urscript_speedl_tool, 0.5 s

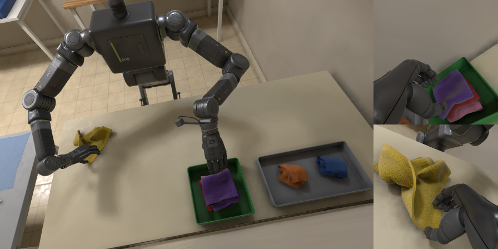R -610 892 340, 3 100 5, 50 -6 86, 47, tips 15 16 124, 21 78 125, 4 78 125, -13 79 122, -28 81 109. L 23 708 222, 4 97 -24, -16 24 96, 44, tips 15 -17 124, 21 -76 125, 4 -76 125, -12 -76 122, -27 -79 109. Base. Camera 910, -9 87 49, 99 10 0

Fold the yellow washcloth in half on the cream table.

speedl(in_tool([0.001, 0.009, 0.001, -0.01, -0.01, 0.00]), a=5) # right
rq_move(255) # right
set_thumb([0.006, 0.074, -0.020]) # right
set_index([0.000, -0.043, -0.008]) # right
set_middle([0.000, -0.029, -0.006]) # right
set_ring([0.000, -0.019, 0.000]) # right
set_little([0.002, -0.020, 0.000]) # right
speedl(in_tool([0.001, -0.001, 0.000, 0.00, 0.00, 0.00]), a=5) # left
rq_move(139) # left
set_thumb([0.000, 0.000, 0.000]) # left
set_index([0.000, 0.000, 0.000]) # left
set_middle([0.000, 0.000, 0.000]) # left
set_ring([0.000, 0.000, 0.000]) # left
set_little([0.000, 0.000, 0.000]) # left
set_base([0.000, 0.000, 0.000])
